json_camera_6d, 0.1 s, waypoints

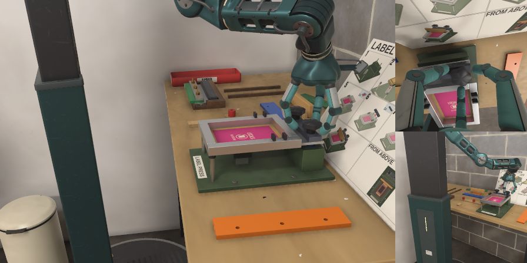R 248 -19 776, 4 92 38, -53 34 -78, 55, tips 0 -36 153, 30 18 153, -31 18 153. Base. Camera 412, -4 -92 -39
{"arm": {"position": [0.248, -0.019, 0.776], "rotation": [0.848, 0.173, -0.501, -0.528, 0.344, -0.776], "gripper": 0.055, "thumb": [0.000, -0.036, 0.153], "index": [0.030, 0.018, 0.153], "middle": [-0.031, 0.018, 0.153]}, "base": [0.000, 0.000, 0.000]}

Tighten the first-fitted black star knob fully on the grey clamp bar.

{"arm": {"position": [0.249, -0.020, 0.776], "rotation": [0.947, 0.092, -0.309, -0.320, 0.380, -0.868], "gripper": 0.055, "thumb": [0.000, -0.036, 0.153], "index": [0.031, 0.018, 0.153], "middle": [-0.032, 0.018, 0.152]}, "base": [0.000, 0.000, 0.000]}
